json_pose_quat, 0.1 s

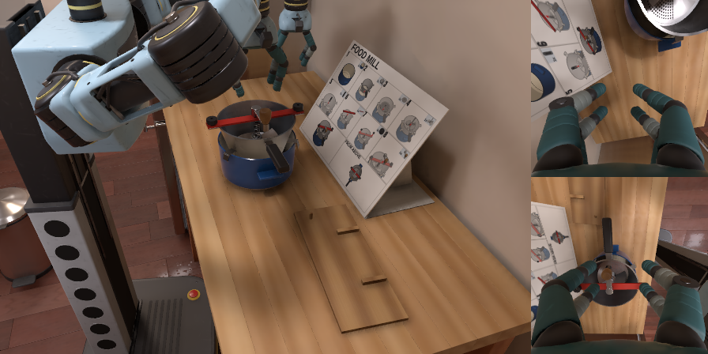R 369 -74 312, 2 -3 -100, -98 -21 -1, 59, tips 19 -38 131, 19 37 131, -19 37 131, -19 -38 131. L 492 231 236, 0 0 -100, -100 4 0, 34, tips 18 25 131, 19 -26 131, -19 -25 131, -19 25 131. Base. Camera 319 -849 680, 7 79 -61, 100 -9 0
{"right": {"position": [0.369, -0.074, 0.312], "rotation": [0.007, 0.779, -0.627, 0.016], "gripper": 0.059, "thumb": [0.019, -0.038, 0.131], "index": [0.019, 0.037, 0.131], "middle": [-0.019, 0.037, 0.131], "ring": [-0.019, -0.038, 0.131]}, "left": {"position": [0.492, 0.231, 0.236], "rotation": [0.000, -0.692, 0.722, 0.001], "gripper": 0.034, "thumb": [0.018, 0.025, 0.131], "index": [0.019, -0.026, 0.131], "middle": [-0.019, -0.025, 0.131], "ring": [-0.019, 0.025, 0.131]}, "base": [0.000, 0.000, 0.000]}

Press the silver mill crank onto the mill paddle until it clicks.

{"right": {"position": [0.369, -0.076, 0.312], "rotation": [0.012, 0.779, -0.627, 0.017], "thumb": [0.019, -0.037, 0.131], "middle": [-0.019, 0.038, 0.131], "ring": [-0.019, -0.037, 0.131]}, "left": {"position": [0.493, 0.231, 0.236], "index": [0.019, -0.025, 0.131]}}
